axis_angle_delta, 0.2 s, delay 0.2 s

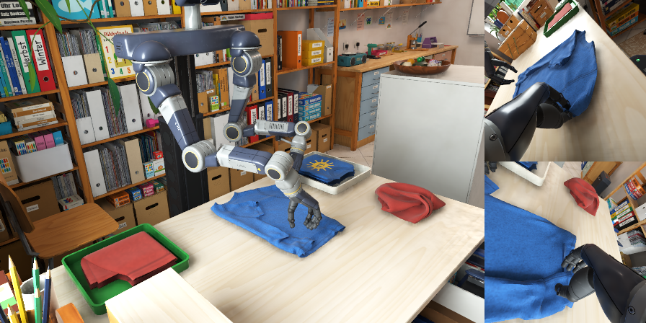R 582 -27 66, -7 -15 -99, 39 91 -16, 36, tips 15 21 124, 21 72 125, 4 72 125, -13 73 121, -27 75 109. L 316 219 26, 1 0 -100, -24 97 0, 0, tips 16 -43 125, 23 -56 126, 3 -46 124, -12 -47 122, -28 -49 109. Base. Camera 1236 -836 717, -69 61 -38, 68 74 -5

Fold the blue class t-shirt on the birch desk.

right position: 1.6 4.9 0.5; rotation: 0.86 -0.36 -0.36 4.2; thumb: 0.0 0.0 0.0; index: 0.0 0.1 0.0; middle: 0.0 0.0 0.0; ring: 0.0 0.0 0.0; little: 0.0 0.0 0.0
left position: 0.0 0.0 0.0; thumb: 0.3 -3.2 -1.7; index: -0.4 1.9 -0.8; middle: 0.2 0.6 -0.4; ring: 0.0 -0.1 0.0; little: 0.0 -0.1 0.0
base: 0.0 0.0 0.0
